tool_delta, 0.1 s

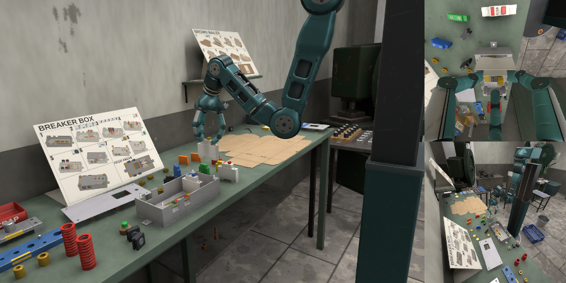R -38 243 922, -17 96 -21, 35 -14 -92, 39, tips 0 -32 152, 27 16 152, -17 10 148. Base. Camera 433, -1 27 96, 100 6 0

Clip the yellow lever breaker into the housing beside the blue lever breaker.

R449522517501500499485t500510497i489493496m500499499 B500500500
